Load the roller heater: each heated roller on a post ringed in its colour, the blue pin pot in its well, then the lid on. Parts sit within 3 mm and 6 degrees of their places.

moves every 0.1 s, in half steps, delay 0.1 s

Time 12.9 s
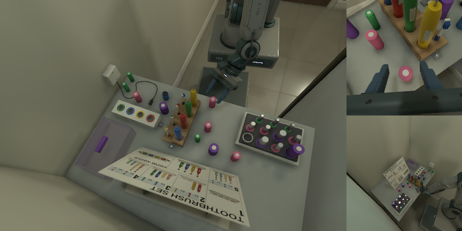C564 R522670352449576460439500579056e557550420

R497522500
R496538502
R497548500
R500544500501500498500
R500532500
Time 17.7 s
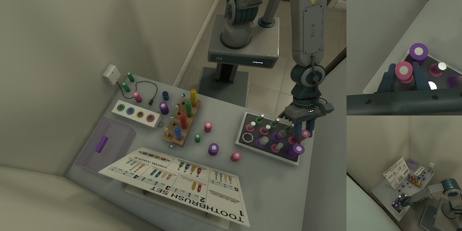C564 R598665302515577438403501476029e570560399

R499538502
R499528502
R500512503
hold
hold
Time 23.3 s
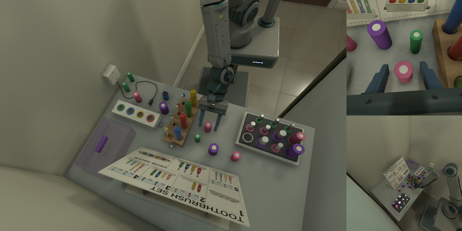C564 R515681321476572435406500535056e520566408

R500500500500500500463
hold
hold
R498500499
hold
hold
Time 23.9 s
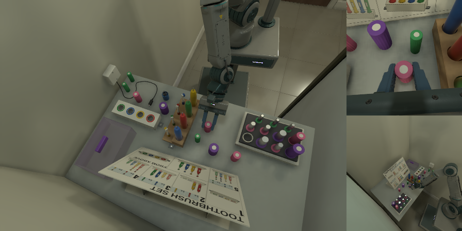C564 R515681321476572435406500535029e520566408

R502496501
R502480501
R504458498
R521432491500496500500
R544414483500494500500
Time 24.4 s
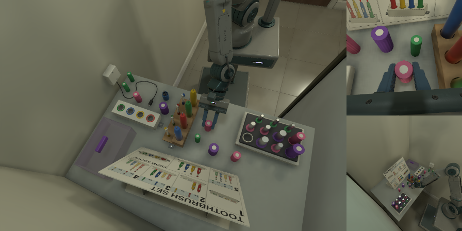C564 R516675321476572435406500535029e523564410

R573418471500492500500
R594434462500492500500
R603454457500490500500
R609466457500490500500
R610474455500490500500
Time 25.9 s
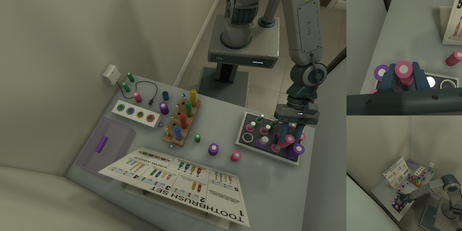C564 R579657295489572432401500516029e561560399

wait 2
R500508500
R500516500
R500522500
R499522502
R499530502
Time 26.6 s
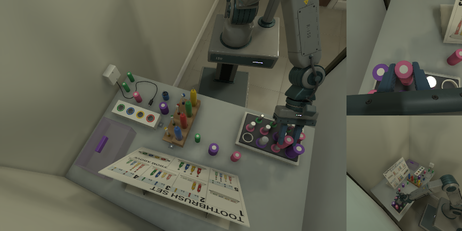C564 R579659295489572432401500516029e562561398

R499540502
R500546500
R499544502
R499532502
R499520502
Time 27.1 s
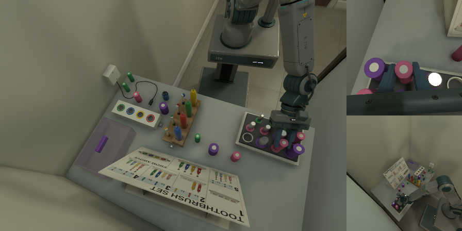C564 R579669295489572431401500516029e562565392

hold
hold
hold
R500500500500500500510
R500500500500500500507
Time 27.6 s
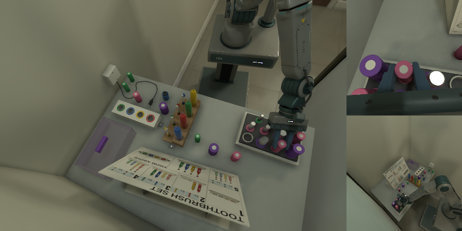C564 R579672295490572431401500515029e561566390

hold
hold
R500490500
R500472500
R496450502
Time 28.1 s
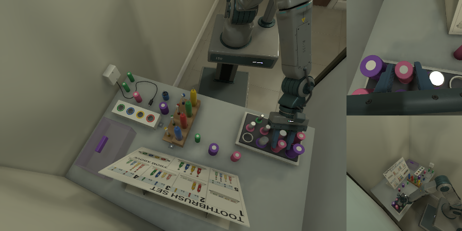C564 R579670295489572431401500515036e561566391

R489432504502500501500
R467430514503500500500
R438438529507500498500
R411452542507502498500
R401462547507502498500
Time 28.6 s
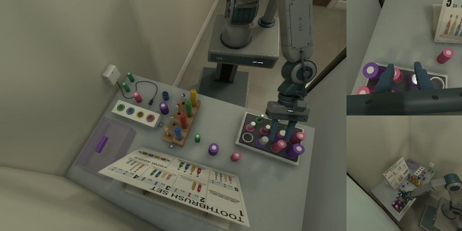C564 R570655299489574434401500516036e560558403

R400470548507502498528
R396472547507502498500
R394474549506502500500
R399474547506502500500
R401472547
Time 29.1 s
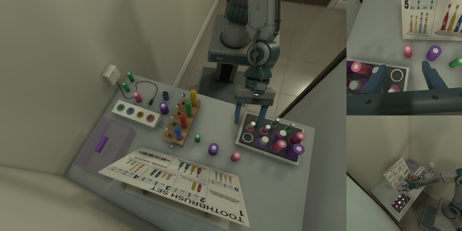C564 R544647312489578438402500518064e549552418

R400472546504502498500
R396472547503502500500
R394472546503502500500e461500554
R393472548502502501500e457504556
R396472547500502500500e438512563
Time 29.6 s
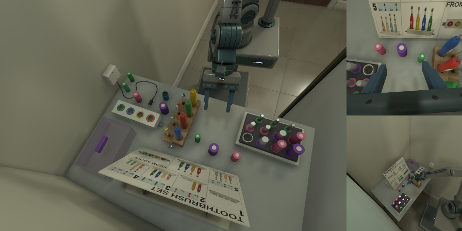C564 R519641324489580441402500519064e537551433

R393474550497504500500e423522571
R390476551e415530574
R392482549497504500500e413540573
R393496548496502502500e413548570
R396514547496502502500e418556564
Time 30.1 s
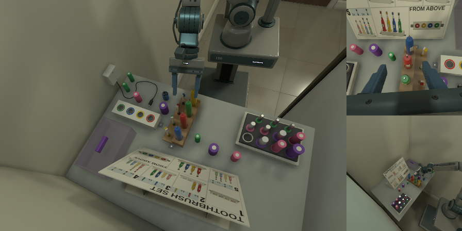C564 R492635337487579440402500522064e518557451

R403536545496502502500e425558554
R414560539494504500500e429562542
R430582529493504502500e433564532
R449598522493502502500e438564520
R470608514493502502500e446556504
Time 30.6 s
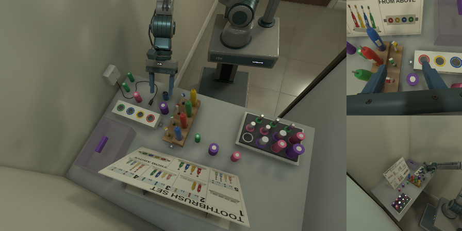C564 R469649347484575436403500524064e499572464

R483600507493502502500e469528481
R494578500495500503500e495498464
R497546500e510482461
R502520501e510486477
hold
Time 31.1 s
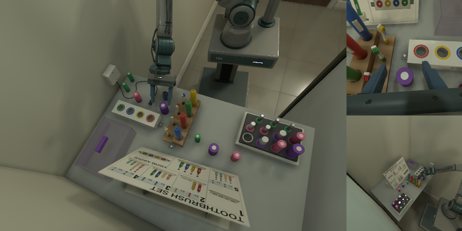C564 R466668348483572433403500524064e492578460

R500500500
hold
R500504500
R502514501e498500493
R503528503e492508491
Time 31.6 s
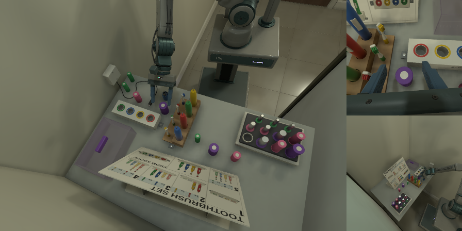C564 R466669348483572433403500524064e493577458

R505546504e469540505
R503552503
R500544503
R500528500498500499500
hold
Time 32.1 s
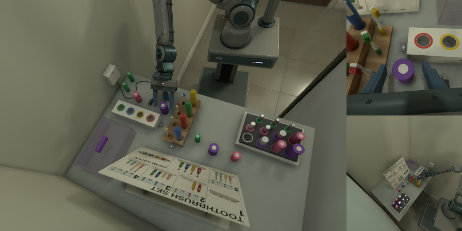C564 R466680348483572433403500524064e485587460

hold
R500500500
hold
R500500500500500500463
hold
hold
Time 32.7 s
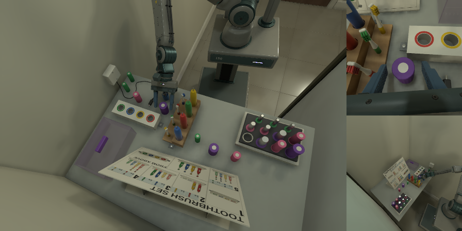C564 R467680348483572432403500524047e484590461

hold
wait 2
R500494500
R500476500
R503456500
R504440498499498502500e560418473
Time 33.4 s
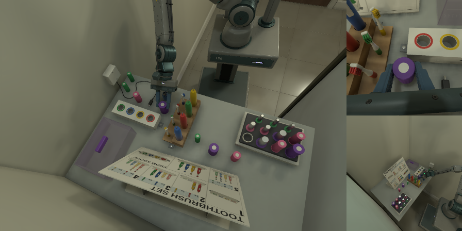C564 R466677348483572432403500524037e485587460

R503430497496496502500e543448503
R503422497493496502500e510496546
R511408496493494502500e491526574
R522392493493492502500e491530574
R535384488492490501500e494526559
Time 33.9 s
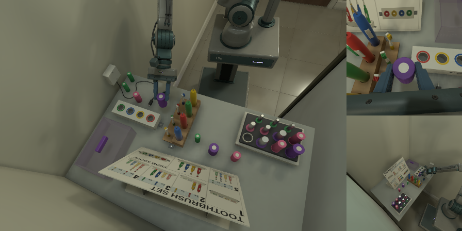C564 R469657347485569429402499521037e493579465

R544390483493490499500e496520539
R559402477494490500500e493518520
R575414472494488500500
R590432467494488500500
R599450464494488500500
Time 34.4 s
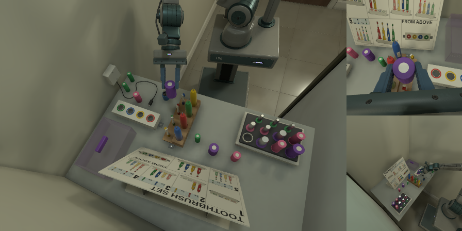C564 R483632342491565425401500511037e492583474

R609470462497488500500
R612486462497488500500
R613502461498488499500
R613514461500488500500
R612522462500488500500
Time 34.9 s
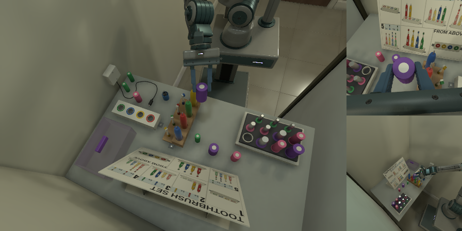C564 R512627332499563423400500501037e500571464

R612528462500488500500
R611534464503488500500
R608536464504488501500e593446419
R600534467506488500500e605450421
R594532470504490498500e610460428
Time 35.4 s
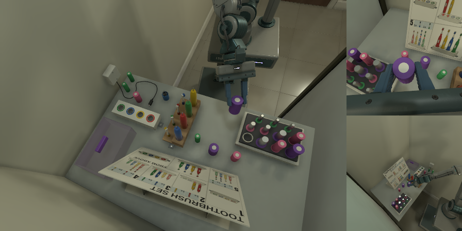C564 R540636322507565424400500491037e519556445

R583528474503492500500
R572524478504492501500
R562520480504494501500
R560522480504494501500
R565522480503494503500
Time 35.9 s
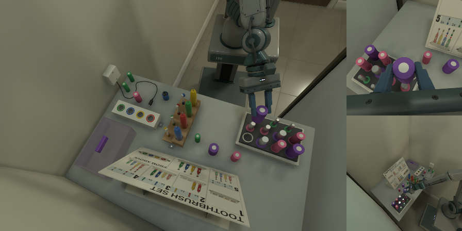C564 R559642316512567427401501484037e541550430

R565522480504494501500
R565522480504494501500
R562526480504496501500
R564528481504496501500
R564530481503496503500
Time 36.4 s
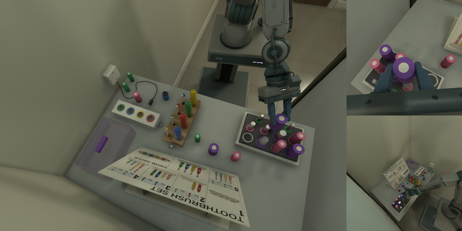C564 R575648311515570430402500479037e554551419

R550534485503496503500
R538536490503496503500
R518526494e517510478
R504514498e502504489
Re498502496
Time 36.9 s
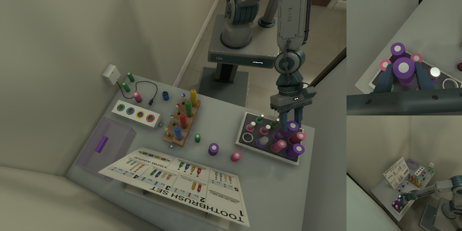C564 R585655308516572432403500477037e565554411

R502500501
hold
hold
R500504500
R502514501
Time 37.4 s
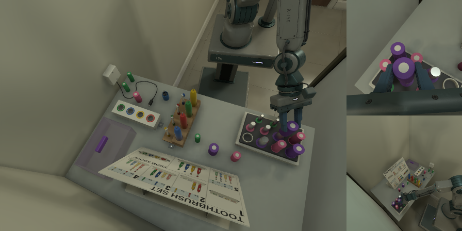C564 R585655308516572432403500477037e565554410

R502522501
R500524500
R499526502
R499534502e528512480
R500542500e534516473
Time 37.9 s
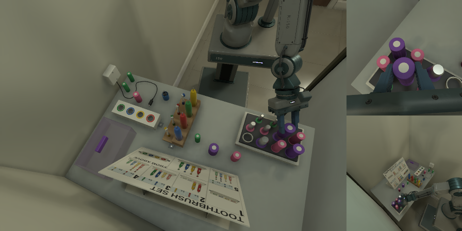C564 R585661308516572432403500477037e569555407

R500548500e532520469
R499540502e525518474
R499526502
R500512500
hold
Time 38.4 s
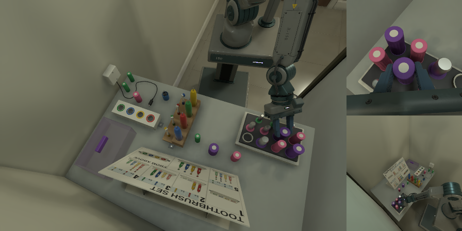C564 R585671308516572432403500477037e576559401

hold
R499502502500500500510
R500502500500500500507
hold
hold
R500494500
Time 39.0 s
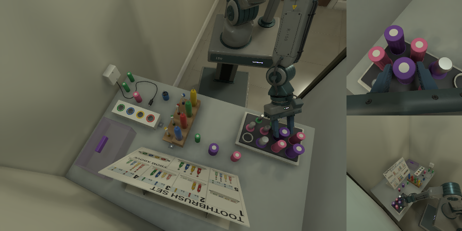C564 R585671308516572432403500477044e576560401

R500478500
R497456500
R492424503497500500500
R482400508494502498500
R462398520491506498500
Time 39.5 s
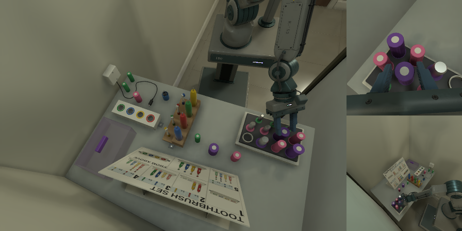C564 R584663308516571432403500477044e572556406

R436412532491508498500
R418432543490508496500
R403448548490510496505
R400464551491512498500
R397472551492516501500
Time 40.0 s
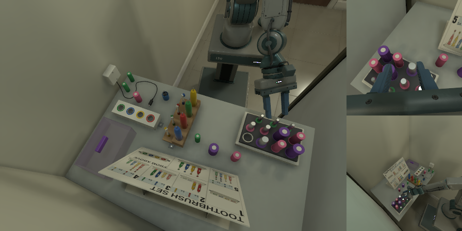C564 R568642317513565425401500483049e561548428

R395480554492516501500
R392484555492518501500
R390490553493520499500
R390494553493520499500
R391496556494522500500
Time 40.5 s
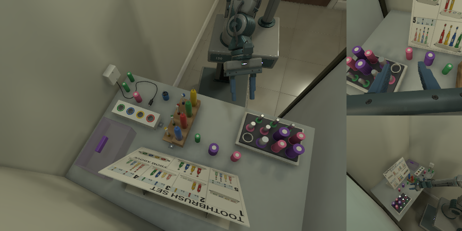C564 R541637330501559419400500498049e561546441

R391498556496524502500
R391498556497526500500
R389500558497526500500
R389500558497528500500
R389500558499528502500
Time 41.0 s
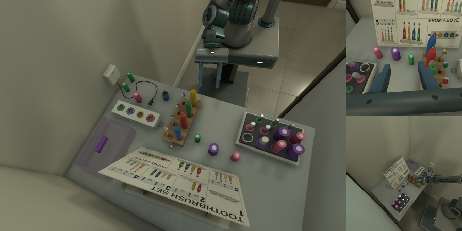C564 R513636345484555418402500519049e560546446

R389502558502530501500
R388502559503530500500
R390504561503532500500
R390504561503532500500
R390508561504532498500
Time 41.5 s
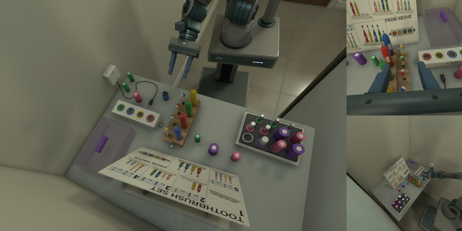C564 R484637360464556425410500544049e557546445

R390510561505532497500
R391514562505534497500
R392516560505534497500
R394522562507534495500
R395528560505532494500
